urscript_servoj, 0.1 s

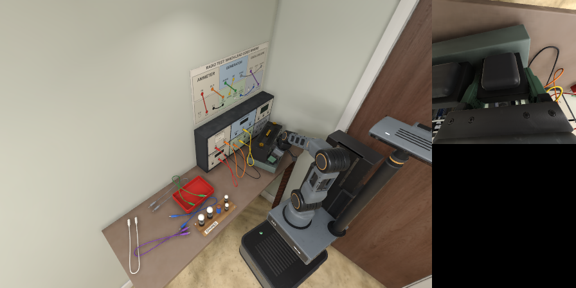R joints 112 -10 132 19 48 -62, -23 -320 101, 15 -28 -95, 89 46 0, 66. Torso joints 365. Base. Camera 767 249 1039, -40 -62 -68, -84 53 1
servoj([1.9629, -0.1818, 2.2956, 0.3369, 0.8397, -1.0773])
rq_move(76)
set_torso([0.365])
set_base([0.000, 0.000, 0.0000])

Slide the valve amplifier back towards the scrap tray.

servoj([1.9418, -0.2326, 2.3070, 0.3145, 0.8635, -1.0363])
rq_move(100)
set_torso([0.366])
set_base([0.000, 0.000, -0.0009])
